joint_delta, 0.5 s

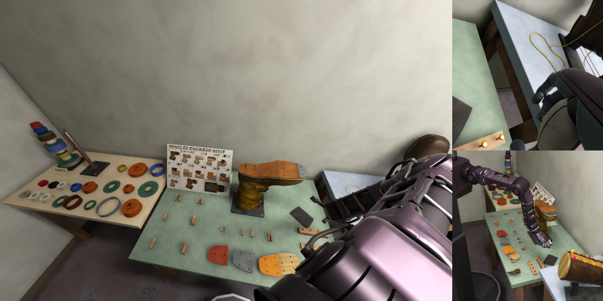R joints 2 94 -75 96 -160 43 -25, 168 -590 170, 1 -1 -100, 1 -100 1, 31, tips 13 9 91, 13 69 91, 5 37 62, -8 34 56, -18 33 50. Torso joints 773. Base. Camera 122 -45 823, 66 -38 -65, -50 -87 0

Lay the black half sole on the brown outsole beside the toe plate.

R501499502499503502495501t500500500i500501500m500500499r500500499l500500499 B463496560
